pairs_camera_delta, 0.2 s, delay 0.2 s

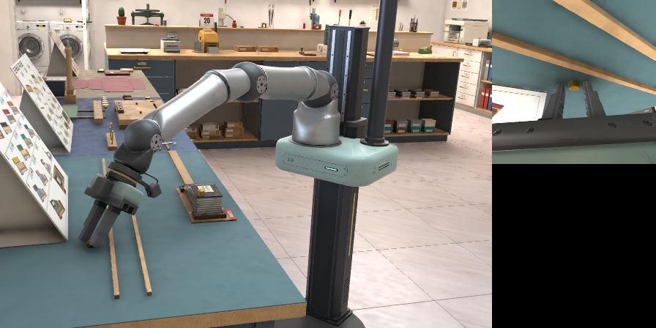R -301 144 1096, -41 88 -23, 77 21 -60, 26. Camera 471, 4 -96 -28

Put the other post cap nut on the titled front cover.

position x=+1 y=-5 z=-1 rotation rx=+0.0 ry=-0.2 rz=-0.1 grip=-16
